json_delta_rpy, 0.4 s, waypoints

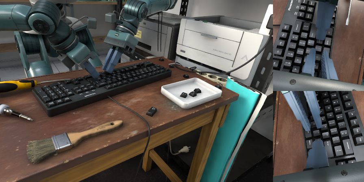R 429 -83 34, 2 58 -82, 100 -1 1, 0. L 427 -31 41, 7 -56 -82, -100 2 -9, 14. Base. Camera 921 -359 289, -64 60 -49, 65 75 7

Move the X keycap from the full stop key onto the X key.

{"right": {"position": {"x": -0.8, "y": -0.5, "z": -2.3}, "rotation": {"roll": -1.1, "pitch": 0.6, "yaw": -0.2}}, "left": {"position": {"x": 2.0, "y": 2.2, "z": 8.3}, "rotation": {"roll": 0.0, "pitch": 0.1, "yaw": 0.0}, "grip": 0.09}, "base": {"forward": 0.1, "left": 0.0, "turn_left": 0.0}}
